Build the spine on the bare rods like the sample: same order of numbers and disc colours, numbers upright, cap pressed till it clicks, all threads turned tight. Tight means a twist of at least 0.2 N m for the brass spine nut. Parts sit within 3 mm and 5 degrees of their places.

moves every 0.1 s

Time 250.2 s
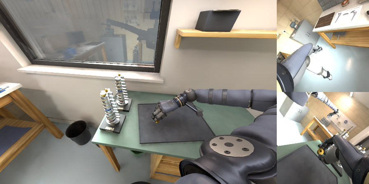C539 R524613325448585489422448464017t515530624i524566626m506560624r490543556l478542550e621552293 L299563242500600500578500563096t515512623i521396625m504393625r488393622l472396602e369533197 E471539

R459479531
R454477534501499501500
R452474535501499500500t502513496i498491497
R452469532502499497500t502514496i498490497m500496499
R454464528503499493500t502516495i498489497m500496498e458513541
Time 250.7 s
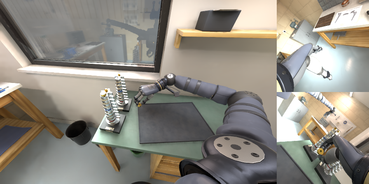C539 R499598342451586489423451460017t515531624i524566626m506560624r490543556l478542550e606570313 L299563242500600500578500563096t515512623i521396625m504393625r488393622l472396602e369533197 E471539

R458458523504498488500e454497541
R462454521506497482500
R464454525507497479500i498488496
R465455530506498478500
R468460531505498481500
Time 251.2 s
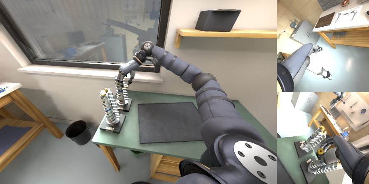C539 R480575357484599497413484452016t514531624i523566625m506560624r490543556l478542550e574561335 L299563242500600500578500563096t515512623i521396625m504393625r488393622l472396602e369533197 E471539

R472466529504497485500e436461514
R476471527503497489500
R480474525502498493500
R485480521501499497500
R489486516501499499500
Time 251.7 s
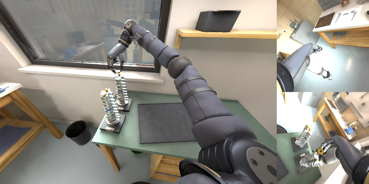C539 R469561371499600499414499449016t514531624i523566625m506560624r490543556l478542550e543544338 L299563242500600500578500563096t515512623i521396625m504393625r488393622l472396602e370533197 E471539

R494493509
R498497503t502510498i499491498m500499500
hold
Rt502510497
hold
